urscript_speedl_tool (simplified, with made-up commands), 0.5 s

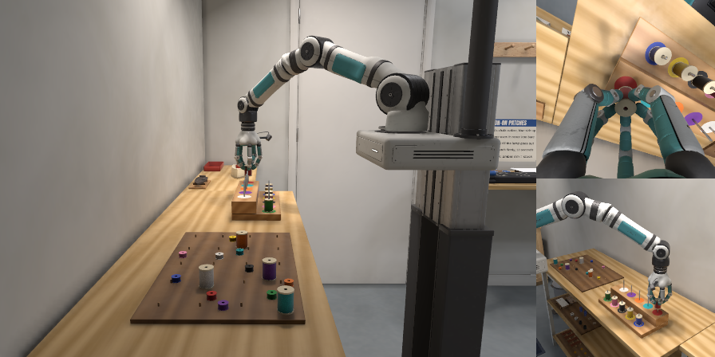R -83 256 1703, 0 100 0, -44 0 -90, 25, tips 0 -20 146, 19 -6 147, 12 17 147, -12 16 147, -20 -6 147. Base. Camera 396, 0 18 98, 100 -1 0

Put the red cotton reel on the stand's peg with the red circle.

speedl(in_tool([0.000, 0.001, 0.051, 0.00, 0.00, 0.00]), a=5)
rq_move(238)
set_thumb([0.000, 0.000, 0.000])
set_index([0.000, -0.004, 0.000])
set_middle([-0.001, 0.003, 0.002])
set_ring([0.000, 0.000, 0.000])
set_little([0.000, 0.000, 0.000])
set_base([0.000, 0.000, 0.000])
